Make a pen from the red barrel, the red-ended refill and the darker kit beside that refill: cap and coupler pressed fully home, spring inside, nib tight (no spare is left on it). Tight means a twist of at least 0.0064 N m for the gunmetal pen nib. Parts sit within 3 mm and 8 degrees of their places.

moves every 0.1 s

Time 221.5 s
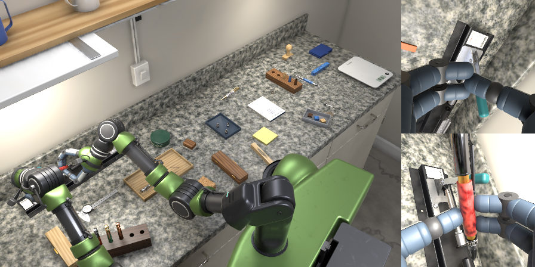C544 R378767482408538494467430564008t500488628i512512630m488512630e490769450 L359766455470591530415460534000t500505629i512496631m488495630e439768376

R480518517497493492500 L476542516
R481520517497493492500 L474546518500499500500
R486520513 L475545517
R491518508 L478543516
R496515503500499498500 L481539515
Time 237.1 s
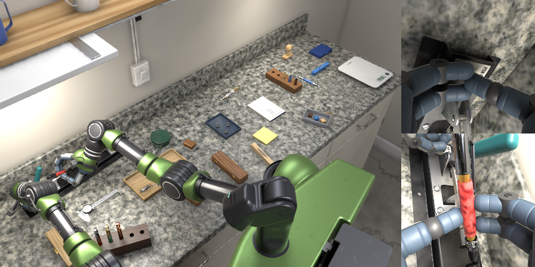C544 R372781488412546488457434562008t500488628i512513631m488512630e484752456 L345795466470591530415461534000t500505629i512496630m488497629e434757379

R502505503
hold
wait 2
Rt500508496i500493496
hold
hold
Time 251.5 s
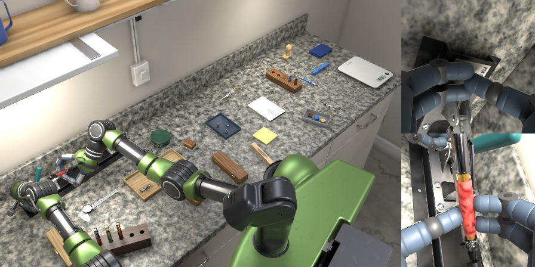C544 R372782489412546488457434562008t500487629i512512630m488512630e484752456 L345795466470591530415461534000t500505629i512496630m488497629e434757379

hold
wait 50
R501500500499498501500
R502499500497496503500
R503498500495495505500
R503498500493494506500
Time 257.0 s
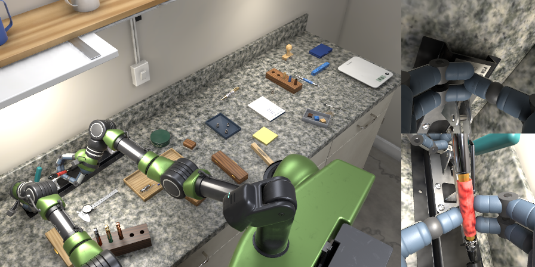C544 R373782489412544485457434562008t500487629i512512630m488512630e484750457 L345795466470591530415461534000t500505629i512496630m488497629e434756379

R502499501494495506500
R501501503495496505500
R501501503497497503500
R502501502498498502500
R502501502
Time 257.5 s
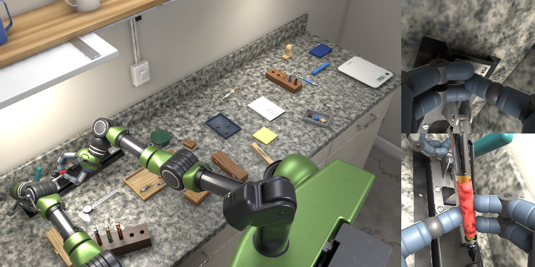C544 R373782490410537477457436563008t500487629i512512630m488512630e484744461 L345795466470591530415461534000t500505629i512496630m488497629e434757379

R503500501
R502500501
hold
hold
hold
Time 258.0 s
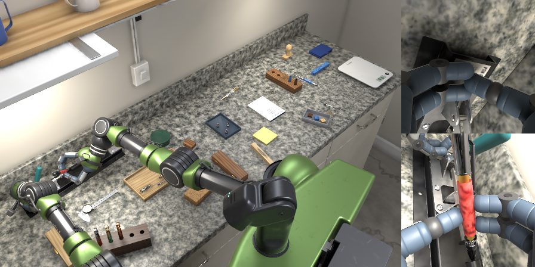C544 R373782490410537477457436564008t500487629i512512630m488512630e484742461 L345795466470591530415461534000t500505629i512496630m488497629e434757379

hold
Ri500494498m500493497
hold
R502500498
R503500498
hold
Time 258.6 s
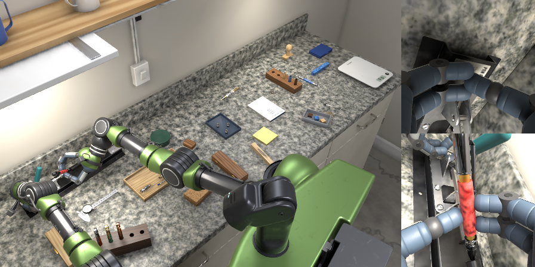C544 R374782490410537477457436564008t500487629i512513631m488512630e484743461 L345795466470591530415461534000t500505629i512496630m488497629e434757379

hold
hold
hold
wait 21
R500501499502502498500
R500501499505504496500
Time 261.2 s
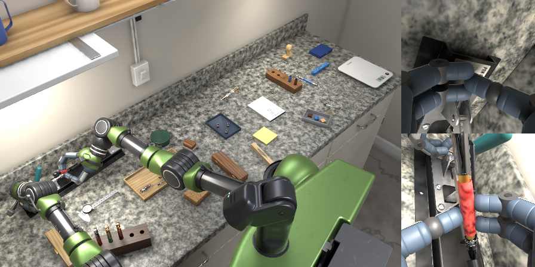C544 R374782490410537477457436564008t500487629i512513631m488512630e484745461 L345795466470591530415461534000t500505629i512496630m488497629e434757379

R500503500507506494500
R500503501508507492500
R500504503508507492500
R500504504508507493500
Rt500508495i500493496m500493495
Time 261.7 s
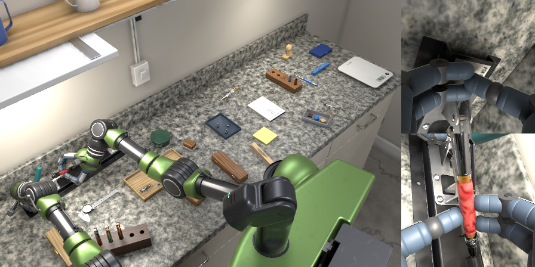C544 R374783491413547489456434561008t500487629i512513630m488512631e484751457 L345795466470591530415461534000t500505629i512497630m488497629e434756379

R501502502503503497500
hold
hold
hold
hold
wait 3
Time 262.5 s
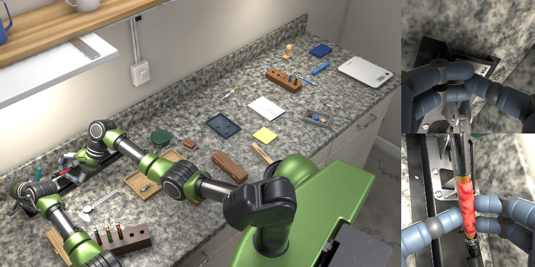C544 R374784492414550492456433560008t500487629i512512630m488512630e484752456 L345795466470591530415461534000t500505629i512497630m488497629e434757379

hold
hold
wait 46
R501502501502502498500
R502502503504504496500
R503504505506507494500
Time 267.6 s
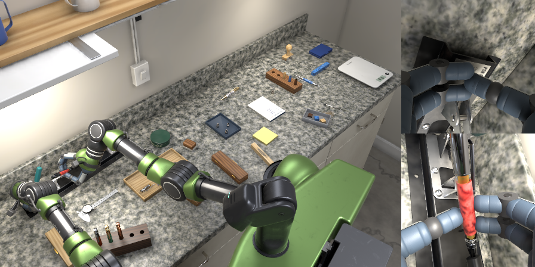C544 R374784492414551494456433560008t500487629i512512630m488512630e484753456 L345795466470591530415461534000t500505629i512497630m488497629e434757379

R504504508507509492500
R505505510508510491500
R506505513508510491500
R507505514508510492500
R509505516507509492500
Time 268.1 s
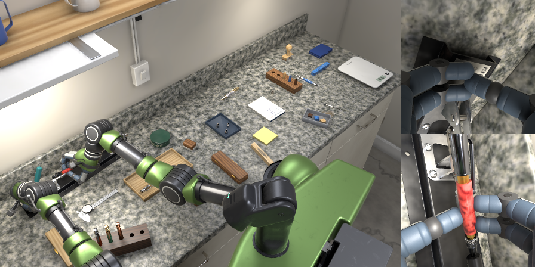C544 R376786496420560510456432558008t500487629i512512630m488512630e483754453 L345795466470591530415461534000t500505629i512497630m488497629e434756379

R510505516507509493500
R510504517506509493500
R510504517506508494500
R511504517506508494500
R511504518506507494500
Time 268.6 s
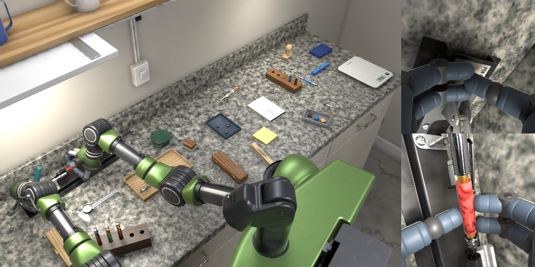C544 R380788502428565523456431558008t500487629i512512630m488512630e483755453 L345795466470591530415461534000t500505629i512497630m488497629e434756379

R512504518506507494500
R512504517505506494500
R512504516505505495500
R511503515504504496500
R511503514504503497500
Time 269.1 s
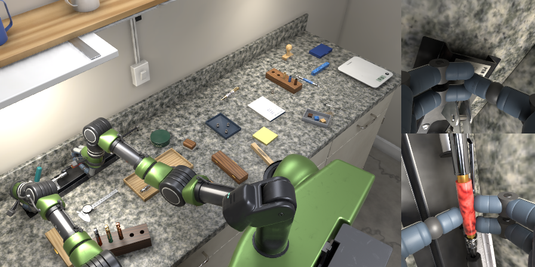C544 R384789508435568533455430556008t500487629i512512630m488512630e483755453 L345795466470591530415461534000t500505629i512497630m488497629e434756379

R510502513503503497500
R508502511
hold
R504501505
hold
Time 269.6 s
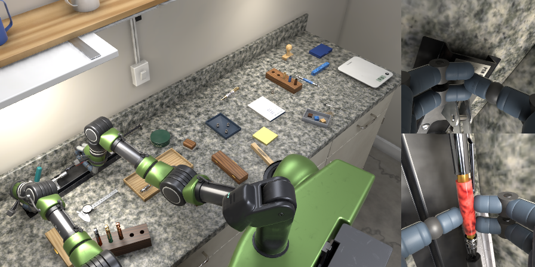C544 R386790512438569537455430555008t500487629i512512630m488512630e484755454 L345795466470591530415461534000t500505629i512497630m488497629e434757379

hold
hold
hold
hold
hold
hold
hold
hold
hold
R501500501
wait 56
Rm500493497
hold
hold
hold
hold
hold
hold
R502500502500500499500
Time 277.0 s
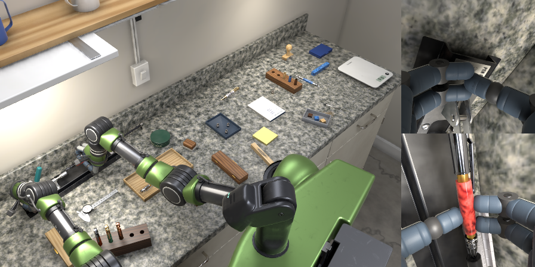C544 R386790512438569537455430555008t500487629i512512630m488512630e484755454 L345795466470591530415461534000t500505629i512497630m488497629e434757379

R503500504500500498500
R504500505499500497500
R505501506499500497500
R504502505500501496500
R503502504500501495500
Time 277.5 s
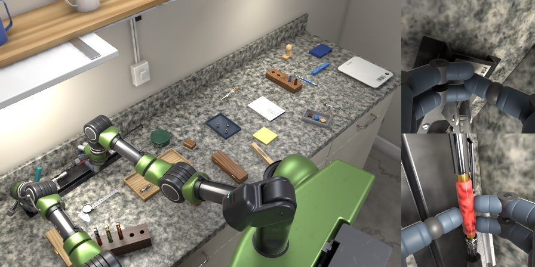C544 R387790513441571537453432556008t500487629i512512630m488512630e483752454 L345795466470591530415461534000t500505629i512497630m488497629e434757379

R501502503501501495500
hold
hold
hold
hold
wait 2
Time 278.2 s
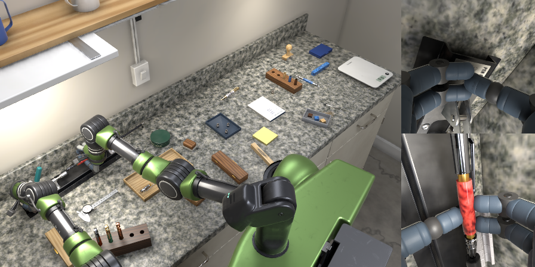C544 R387791514444574538450433556008t500487629i512512630m488512630e481749454 L345795466470591530415461534000t500505629i512497630m488497629e434757379

hold
hold
hold
hold
hold
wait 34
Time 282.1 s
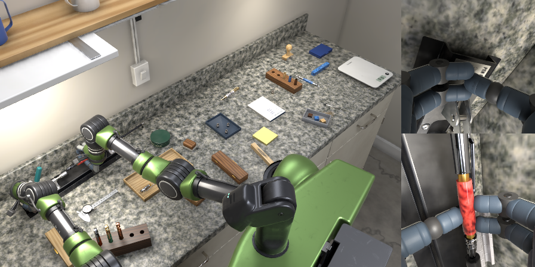C544 R387791514444574538450433556008t500487629i512512630m488512630e481749454 L345795466470591530415461534000t500505629i512497630m488497629e434757379

R502502502502501498500
R501504502504502495500
R500505502506503492500
R500506502507503491500
hold
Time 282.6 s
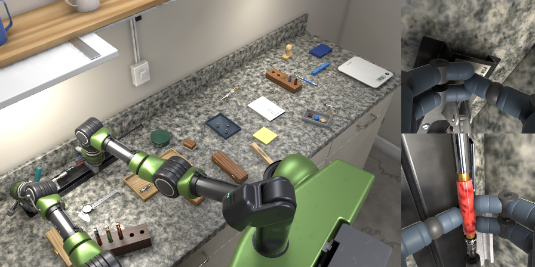C544 R387793514451575545447434553008t500487629i512512630m488512630e479744453 L345795466470591530415461534000t500505629i512497630m488497629e434757379

R501502501503501496500
R502500501
R502500501
hold
hold
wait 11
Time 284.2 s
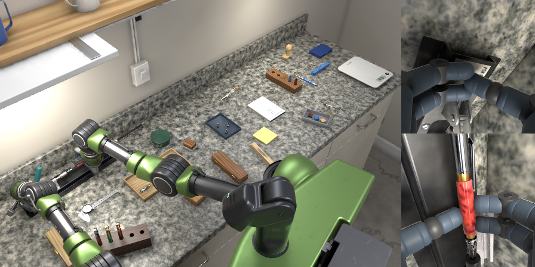C544 R387793514453575546446434552008t500487629i512512630m488512630e477741453 L345795466470591530415461534000t500505629i512497630m488497629e434757379

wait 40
R501500500
hold
R500500499
R500500499
R500499498
R500499499
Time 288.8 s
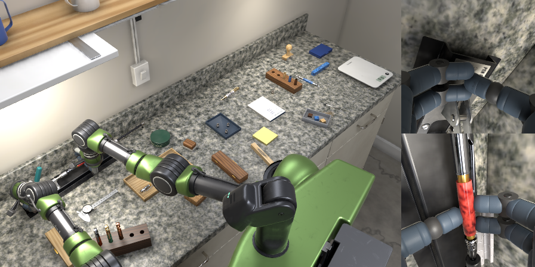C544 R387793514453575546446434552008t500487629i512512630m488512630e477741452 L345795466470591530415461534000t500505629i512497630m488497629e434757379

hold
hold
hold
hold
hold
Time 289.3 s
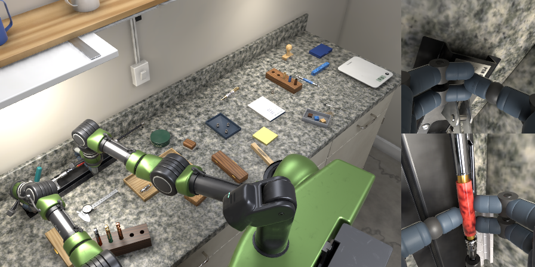C544 R387793514453575546446434552008t500487629i512512630m488512630e477741453 L345795466470591530415461534000t500505629i512497630m488497629e434757379

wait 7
Rt500507497i500495498m500494497
Rt500503499i500498499m500498499
Rt500499500i500501500m500501500
Rt500498500i500502500m500502500
Rt500497499i500503500m500503500
Rt500497499i500503500m500503500
Rm500503500
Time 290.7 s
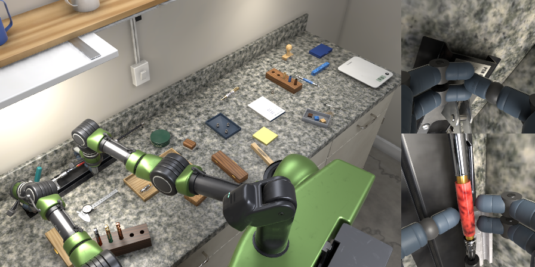C544 R386793514453575546446434552016t500483629i512516630m488516630e477740453 L345795466470591530415461534000t500505629i512497630m488497629e434757379

R501501499
Ri500501500
Ri500501500
Rt500499500
Rt500499500
Rt500499501
hold
Ri500501500
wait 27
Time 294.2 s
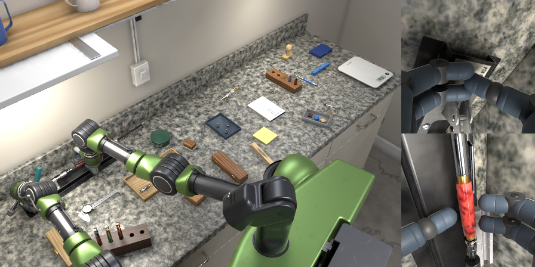C544 R386793514453575546446434552019t500481630i512518630m488517630e477740453 L345795466470591530415461534000t500505629i512497630m488497629e434757379

hold
hold
hold
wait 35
R502497497t500498500i500502500m500503500 L501506498t500499499i500501500m500499501
R504494496 L501502497t500504500i500495500m500494501
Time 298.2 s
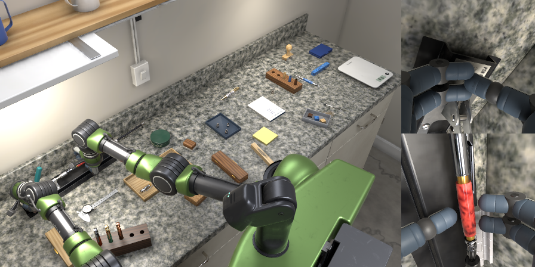C544 R387793514453575546446434552020t500481630i512518630m488517630e477741452 L345795466470591530415461534000t500505629i512497630m488497629e434757379

R508489492 L503494496t500512501i500487501m500486502
R511484490 L505486495501498500500t500516501i500483501m500482502
R516482491 L509478494504495499500i500484501
R521481496 L512472494507492498500m500490501
R530486510500499501500 L516472493510488495500i500496500m500496500
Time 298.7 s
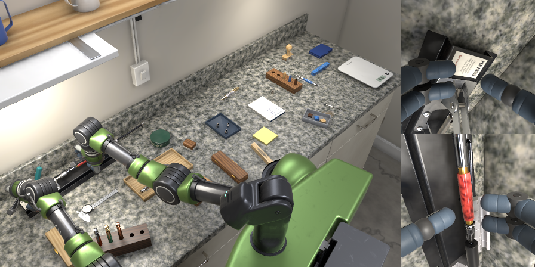C544 R390788512453576546446434552024t500479630i512520630m488520630e480751451 L346791465470590531413461529025t500521630i512479631m488480631e436761378

R538491526500499502500 L518473493513485494500
R545497540500498503500 L519475493515482492500
R549499548499498503500 L520476493516481492500
R551500551499497503500 L520476492516481492500
R552499553500497503500 L520476493516481492500
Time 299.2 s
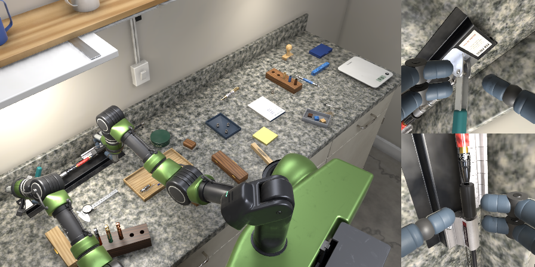C544 R406786525450574544447433552024t500479630i512520630m488520630e490760458 L353781463470586541406467502027t500522630i512478631m488478631e439767377

R552500553500497503500 L518477494516481492500
R552500553500498503500 L516479498516481492500
R549501551500498504500 L513482504517481492500
R545503548501498504500 L511485509517481492500
R537505542502499504500 L509488514516481492500
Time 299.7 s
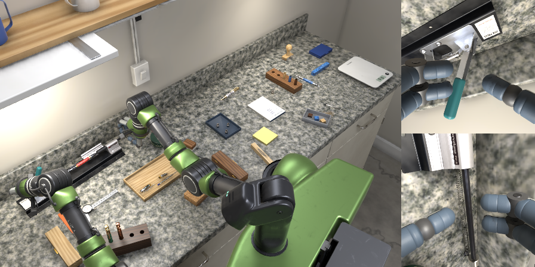C544 R426787546445572542448431550024t500479630i512520630m488520630e501762468 L359773463468579552406480472027t500522630i512478631m488478631e442769377

R529506536504499505500 L507489516516481492500
R520506527504500504500 L506490517516481492500
R514505519503500503500 L506490518516481492500
R508503511502500502500 L506490518516481492500
L505489518517481492500
